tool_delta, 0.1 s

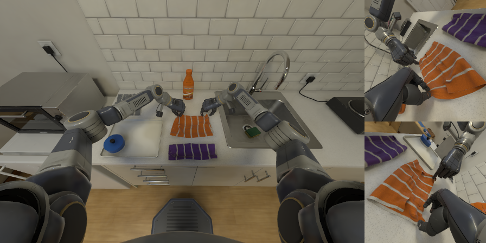R 157 588 520, -1 99 16, -100 -1 0, 21, tips 14 22 124, 16 72 126, 6 44 74, -10 40 66, -22 39 60. L -22 576 509, 0 97 24, -100 0 1, 0, tips 15 -40 125, 18 -55 127, 7 -45 63, -10 -43 56, -22 -42 51. Base. Head 0 52. Camera 1540, 0 79 62, 100 0 0

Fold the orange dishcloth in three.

R496501504500502500499t501500501i499499500m500500500r500500500l500500500 L500500500500500500501t502484494i501518493m500500501r500500500l501501501 B500500500
